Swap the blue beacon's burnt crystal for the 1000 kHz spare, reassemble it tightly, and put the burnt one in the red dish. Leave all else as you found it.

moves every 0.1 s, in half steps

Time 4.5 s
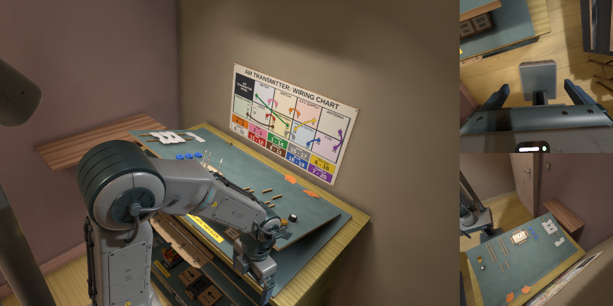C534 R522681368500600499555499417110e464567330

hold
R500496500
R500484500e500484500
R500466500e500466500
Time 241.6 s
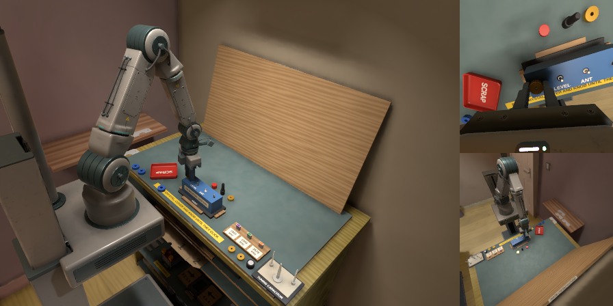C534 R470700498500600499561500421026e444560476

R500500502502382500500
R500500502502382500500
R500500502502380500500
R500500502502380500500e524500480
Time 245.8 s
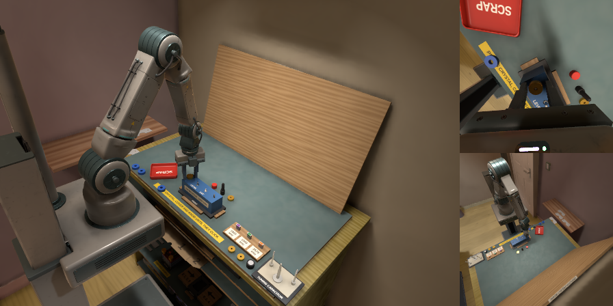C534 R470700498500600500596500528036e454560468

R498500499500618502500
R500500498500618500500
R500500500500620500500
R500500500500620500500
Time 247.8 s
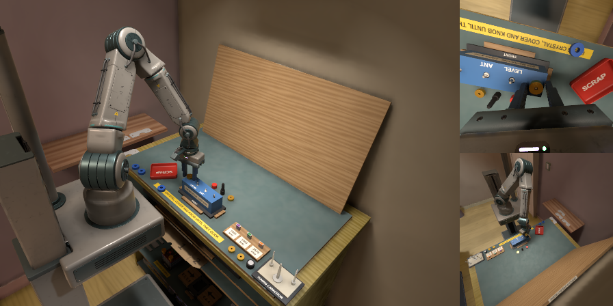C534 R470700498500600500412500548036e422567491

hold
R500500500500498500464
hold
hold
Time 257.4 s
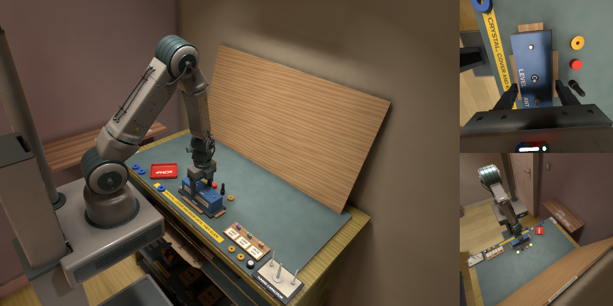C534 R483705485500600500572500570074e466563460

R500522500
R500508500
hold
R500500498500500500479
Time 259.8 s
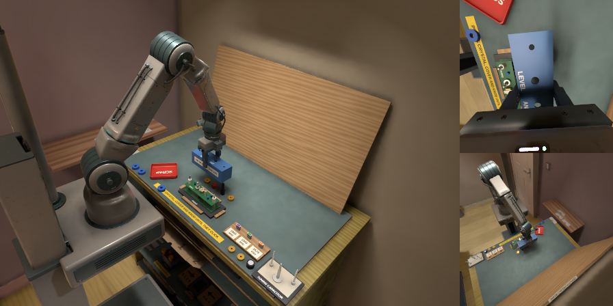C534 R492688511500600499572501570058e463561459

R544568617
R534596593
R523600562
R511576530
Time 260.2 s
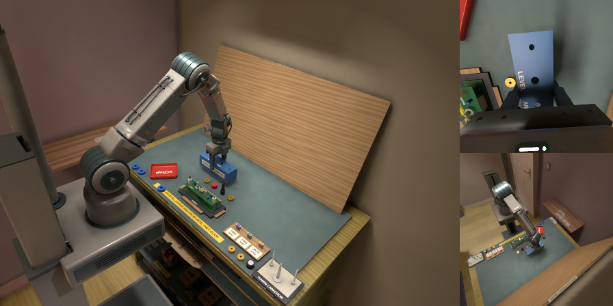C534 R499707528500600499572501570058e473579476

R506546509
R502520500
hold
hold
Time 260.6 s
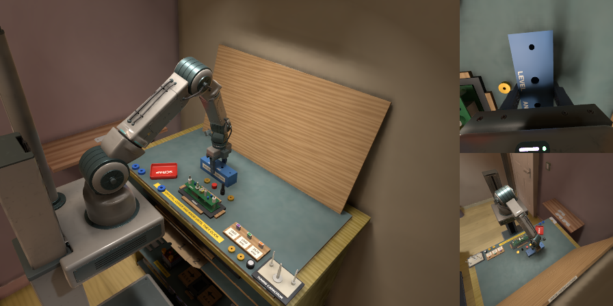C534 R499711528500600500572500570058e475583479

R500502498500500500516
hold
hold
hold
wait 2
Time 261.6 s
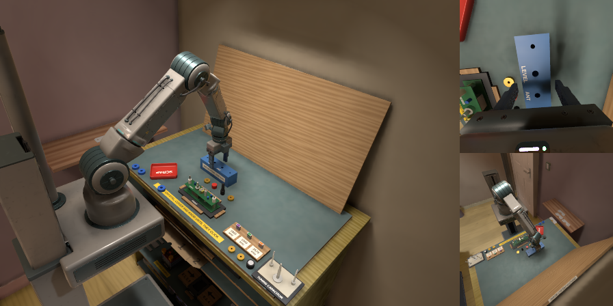C534 R499701528500600500572500570074e472577475

R473448472
R448480446500500502460
R427498425500500502460
R418500413498500500464
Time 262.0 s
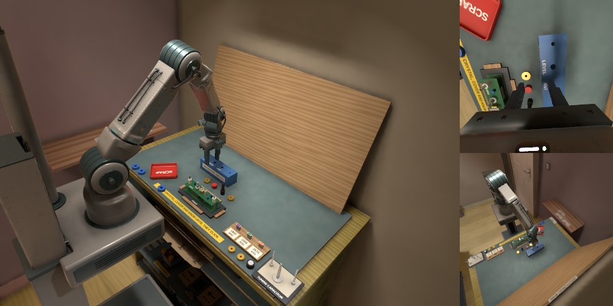C534 R490695519500600501572500570034e466567468

R414500407
R415502411
R432502428
R451504448
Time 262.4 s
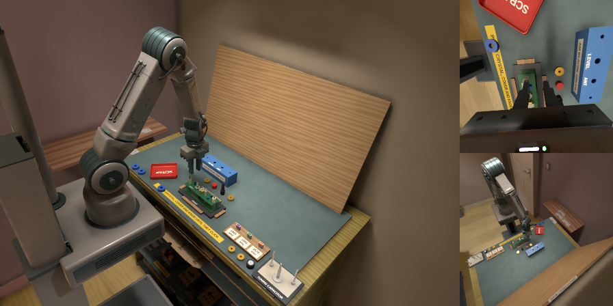C534 R473695501500600500572500570026e457559462

R475518473
R492530492
R500526500
hold
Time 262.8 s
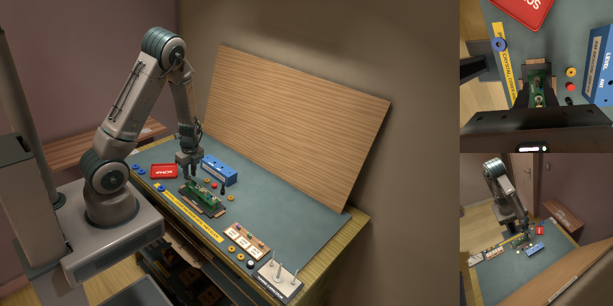C534 R470699498500600500572501570026e457560464

hold
hold
R500514502
R501526504
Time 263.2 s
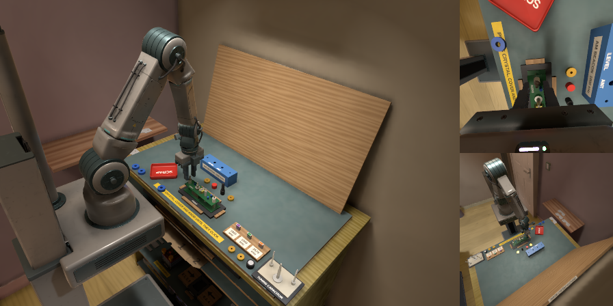C534 R470700498500600500572500570026e457560465

R500532502
R500528500
R500518498
hold
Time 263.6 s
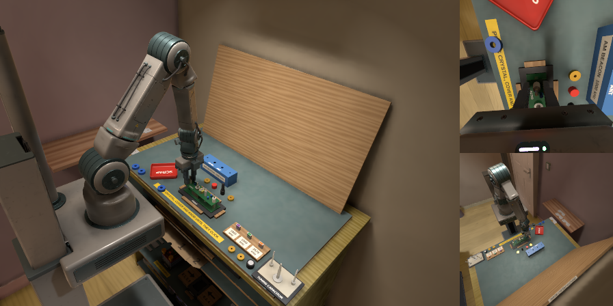C534 R470705498499600500572501570026e459564470

hold
R500500500502500500484
hold
hold
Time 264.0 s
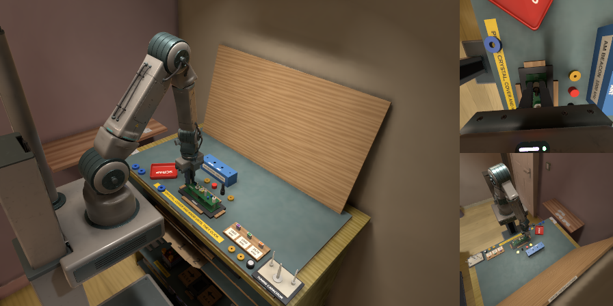C534 R470706498500600500572500570012e459564470

hold
hold
R500500500500500500497
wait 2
R500488500
R500476500
R500462500
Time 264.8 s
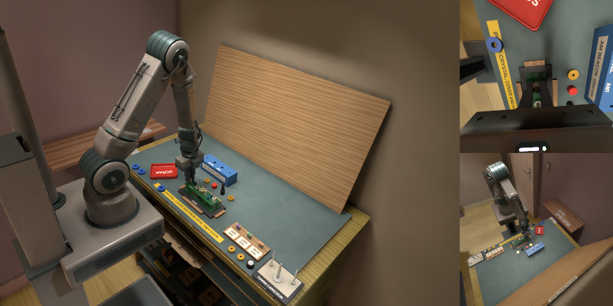C534 R470703498500600500572500570012e458562468

R500456500
R500456500
R501460504
R508476525e489494498
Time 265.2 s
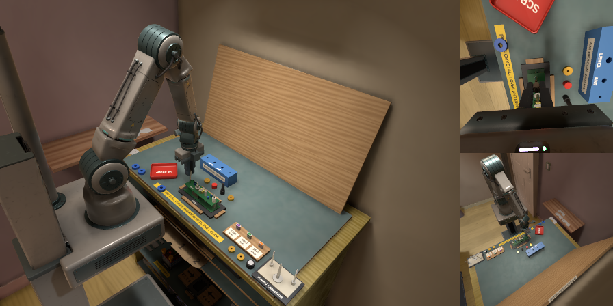C534 R470694499500600500572500570012e455557461

R518496551e506514525
R531534587
R539568606
R535596597
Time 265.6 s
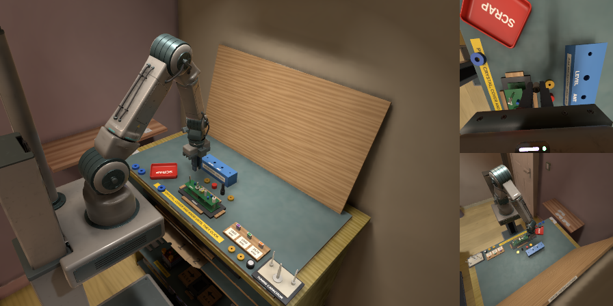C534 R477703517500600500572500570012e460565471

R524604568
R512582534
R507552511
R502522500
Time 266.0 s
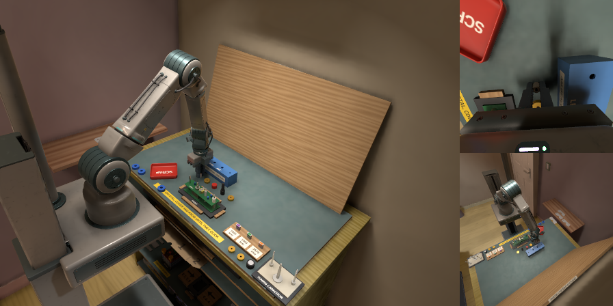C534 R479717523500600500572500570013e466580484

hold
hold
R500502500500500500514
hold
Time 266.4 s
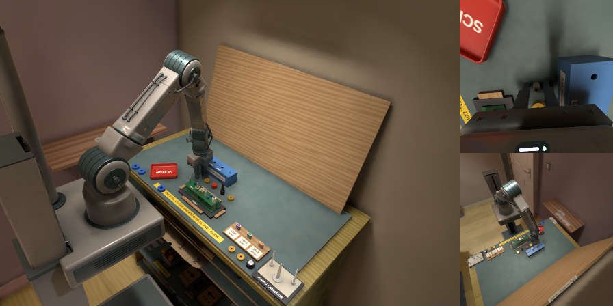C534 R479718523500600500572500570026e466580485

hold
hold
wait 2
R500472498
R500440498
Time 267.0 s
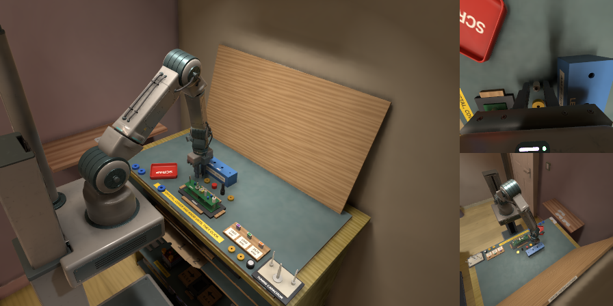C534 R479714523500600500572500570026e466579484

R501410496
R504400489
R514418462
R524448427
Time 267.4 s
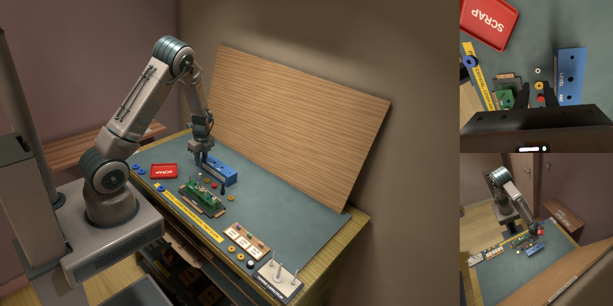C534 R481697518500600501572500570026e462567472

R534478400498500500500
R539492388
R538500384
R540500384
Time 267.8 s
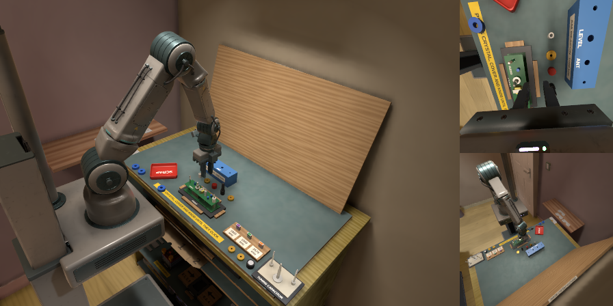C534 R488695495500600500572500570026e464561458

R540502384
R539504388
R530518409
R521528433
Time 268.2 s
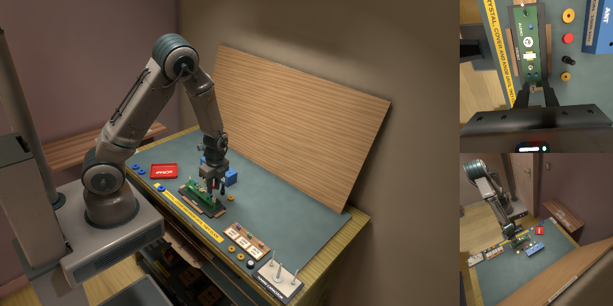C534 R495697474500600500572500570026e467559445

R513524466
R505510486
hold
hold
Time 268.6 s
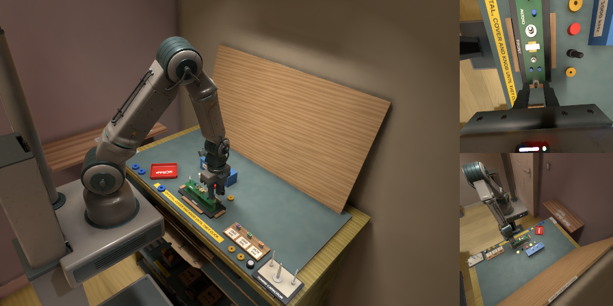C534 R496699471500600500572500570026e470561444

R499512502
R498526500
R498534500
R498530500
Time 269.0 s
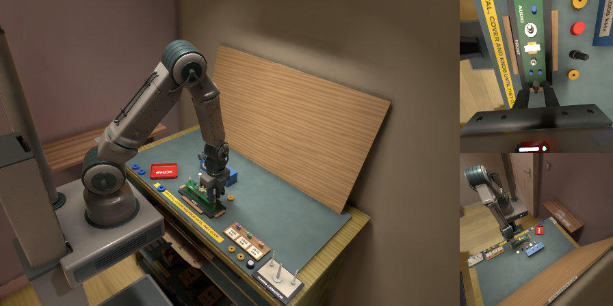C534 R496704471500600500572500570026e472563447

R500518500
hold
hold
R500498498500500500483
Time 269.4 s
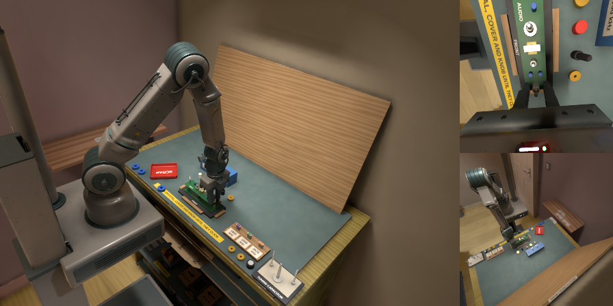C534 R496706471500600500572500570021e474565448

hold
R500500500
hold
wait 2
R500488500
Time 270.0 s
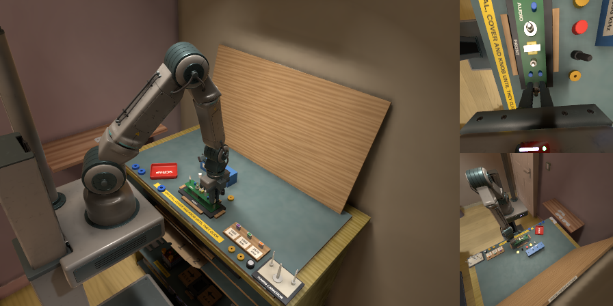C534 R496706471500600500572500570012e474565448

R500476500
R498462500
R498458500
R500456500
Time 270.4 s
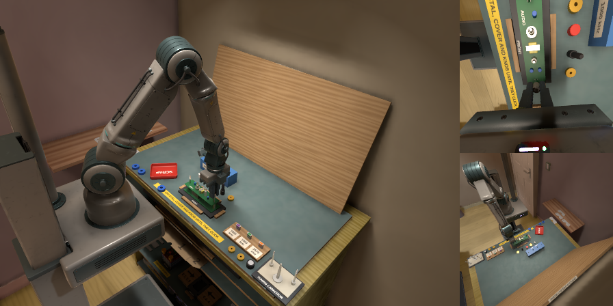C534 R495698471500600500572500570012e469560444

R504460501
R525476509
R552496519
R587534529
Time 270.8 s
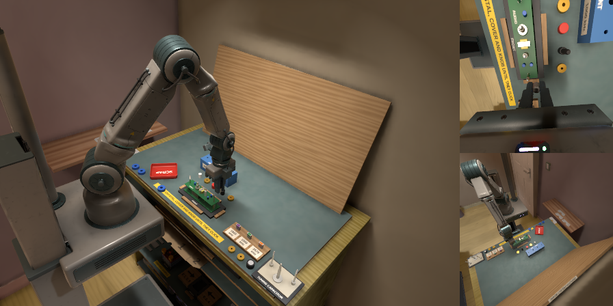C534 R503695474500600500572500570012e468559442

R607568536
R596596533
R570604525
R536582512
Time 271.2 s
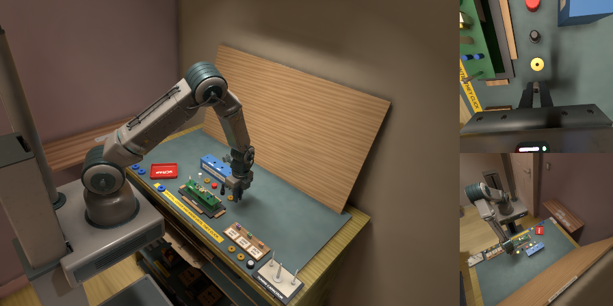C534 R520713480499600500572501570012e486576448

R512552505
R502522500
hold
hold
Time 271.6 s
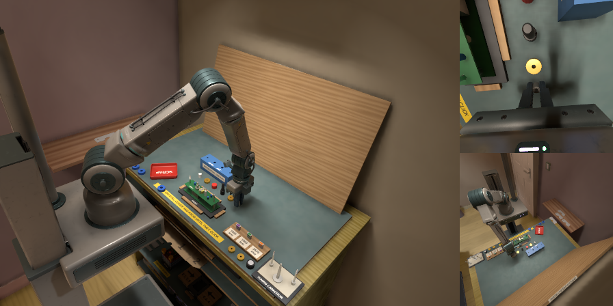C534 R521718480500600500572500570012e490581450

R500502500500500500514
hold
hold
hold
hold
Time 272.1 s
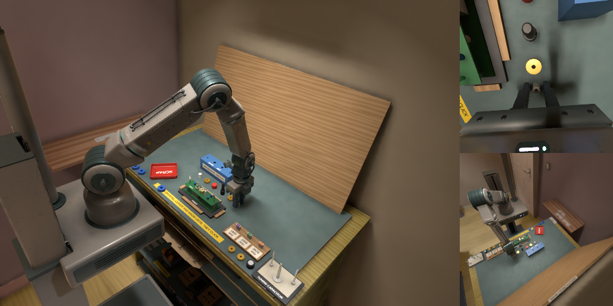C534 R521718480500600500572500570026e490582450

hold
R498474500
R498444500
R498414499
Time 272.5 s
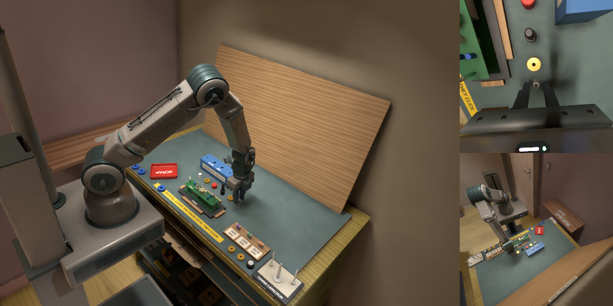C534 R520710480500600500572500570026e487578448

R492404500
R466418504
R434444509500500500512
R406474512
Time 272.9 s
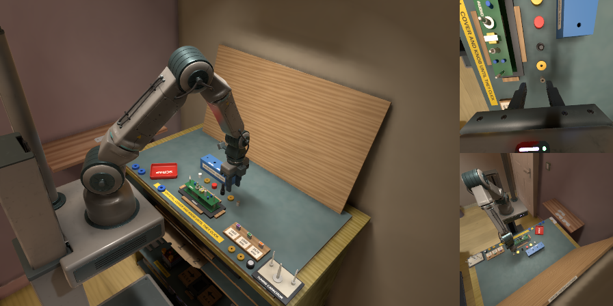C534 R512696481500600500572500570038e477566444

R393492515
R384500515
R386502515
R408502511
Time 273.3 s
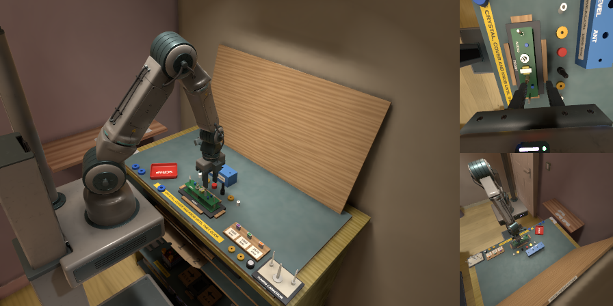C534 R488695484500600500572500570038e465559450

R436502507
R468500503
R488500501
hold
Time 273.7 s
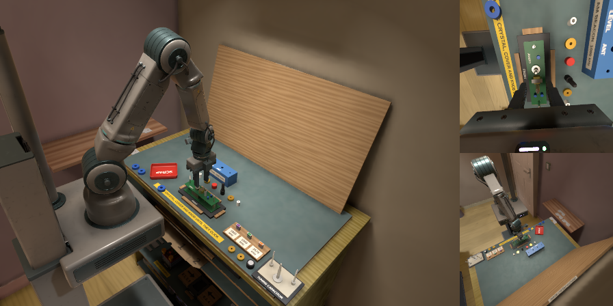C534 R482695485500600500572500570038e461557452

hold
R502522500
R502544501
R502556501
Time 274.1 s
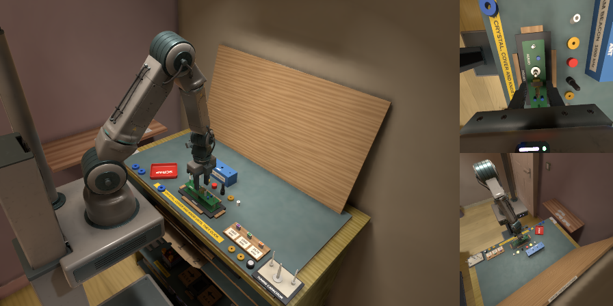C534 R483701485500600500572500570038e464560455

R502548501
R500528500
hold
hold
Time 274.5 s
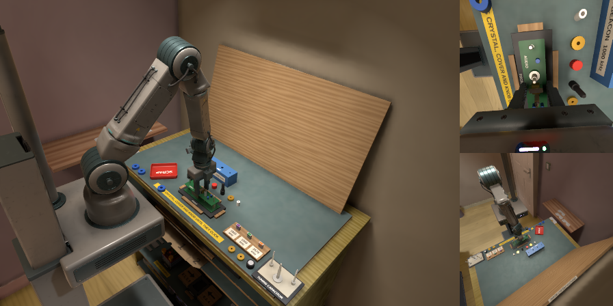C534 R483706485500600500572500570038e467564460

R500498498500500500483
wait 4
R500500500500500500495
hold
hold
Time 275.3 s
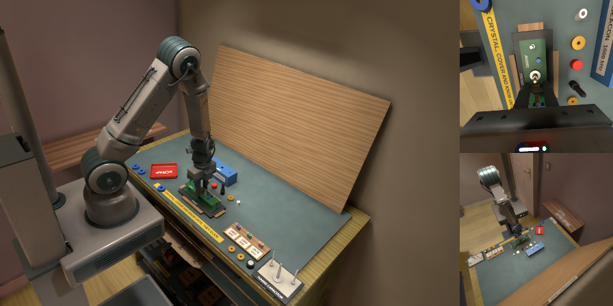C534 R483706485500600500571500570025e467564460

R500490500
R500478500
R500464500
R500458500
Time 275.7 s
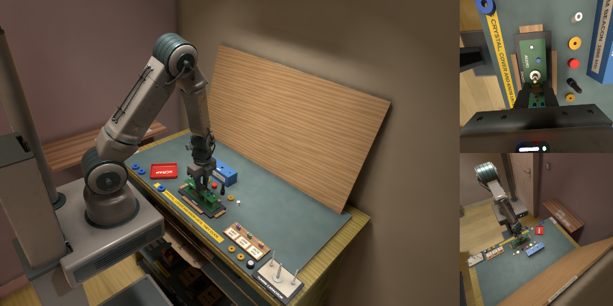C534 R483701485500600500572500570025e465561457

R500452500
R502454500
R513470501e484486483
R532488505
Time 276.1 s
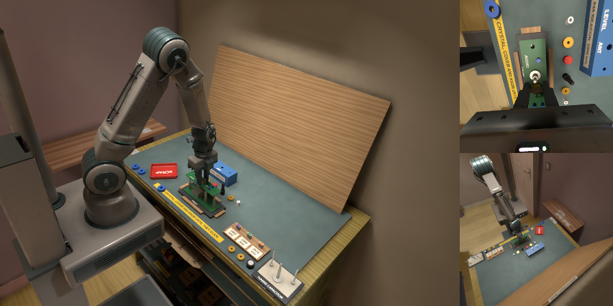C534 R485693485500600500572500570025e461557451

R570498508
R603500511
R622500512
R626500513
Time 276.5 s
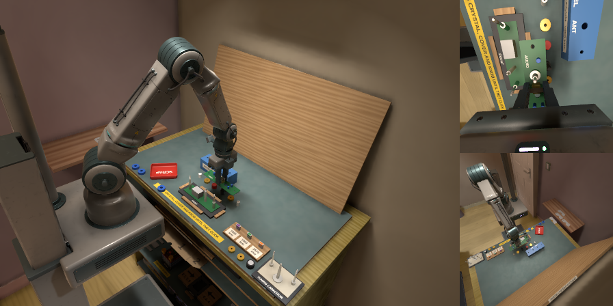C534 R505694487499600500572501570025e470562449

R626500513
R622508512
R597538510
R566572509
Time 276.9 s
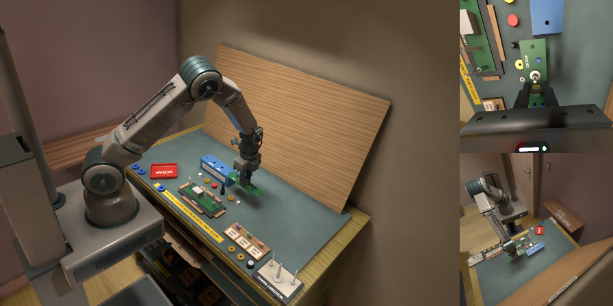C534 R528699489499600500572501570025e483573448

R532596505
R511602502
R498578500
R498546500
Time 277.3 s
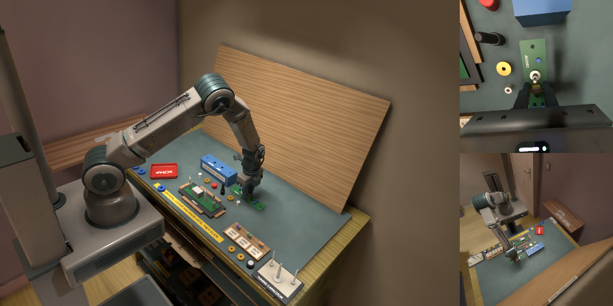C534 R530716490500600500572500570025e492586453

R498518500
hold
hold
R498504500500502500513
hold
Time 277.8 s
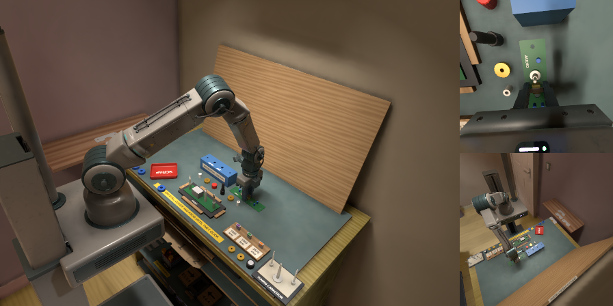C534 R530717490500600500572500570034e493587454

R500502500
hold
hold
hold
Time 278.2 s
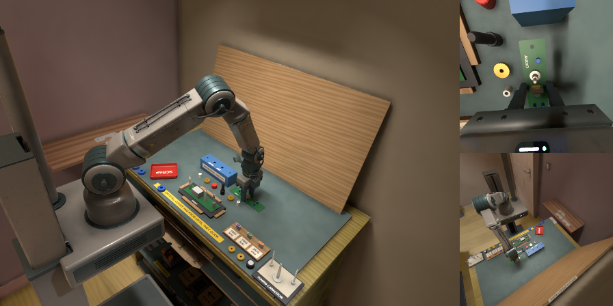C534 R530718490500600500572500569038e493587454

R498470500
R494438499
R475408500
R446402498500498500503
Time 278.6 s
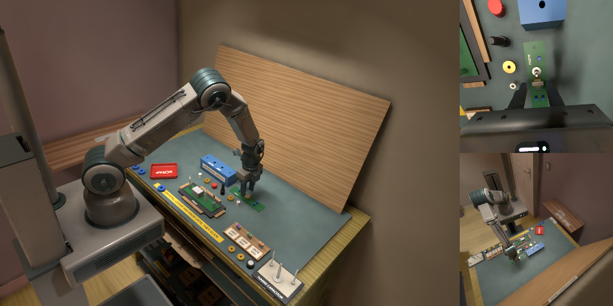C534 R529707490500600500572500569038e488580451

R414426500
R387460498
R374488499
R374500499
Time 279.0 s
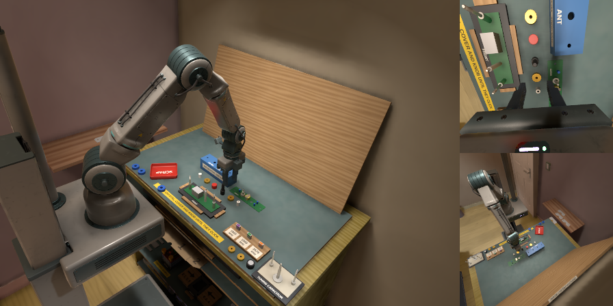C534 R508697490501600500572499570041e474566451

R374510499
R378522498
R399538499
R426550499
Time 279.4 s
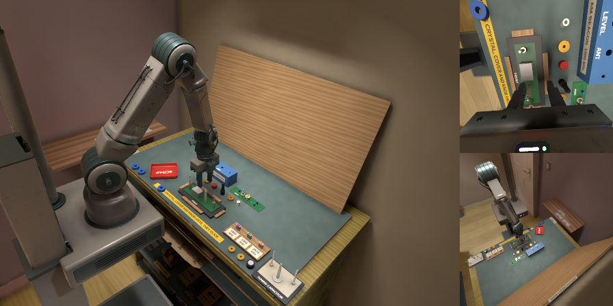C534 R483701490501600500572499570041e464561458

R461536499
hold
R500500500
hold
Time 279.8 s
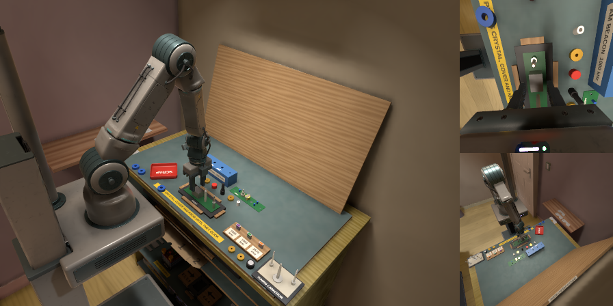C534 R478705489500600500572500570041e464563463

hold
hold
R500516500
R500532500
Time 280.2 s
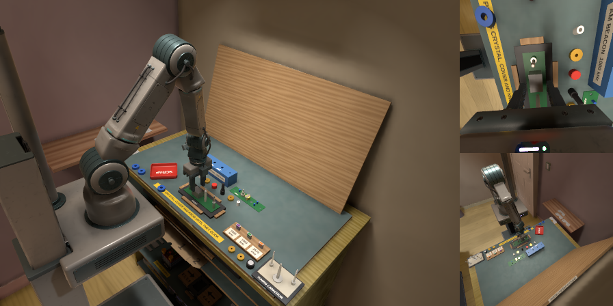C534 R478706489500600500572500570041e464564464

R500540500
R500534500
R500522500
hold
